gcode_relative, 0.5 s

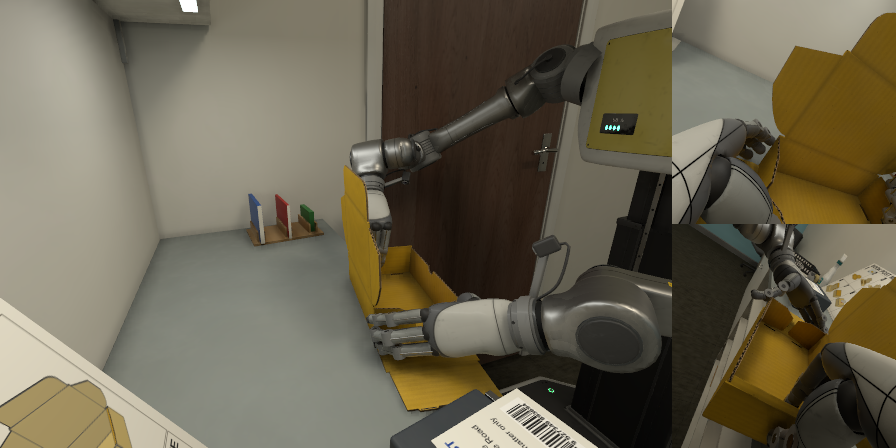R 604 -149 37, 3 6 -100, 34 94 7, 0, tips 17 40 133, 18 59 132, 7 49 68, -11 46 60. L 626 52 45, -10 -90 -42, -99 5 11, 104, tips 6 32 120, 25 -134 120, 6 -133 122, -11 -134 117. Base. Camera 892 441 343, -30 -90 -32, -95 32 -2

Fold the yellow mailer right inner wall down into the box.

T1 G91 G1 X0.1 Y1.5 Z-11.5 A-0.5 B0.3 C0.5 S0.0
T1 M100 (thumb) 1.8 0.8 -0.6
T1 M100 (index) -0.8 1.4 1.5
T2 M100 (thumb) 0.0 -0.1 1.6
T2 M100 (index) -0.2 1.0 -0.1
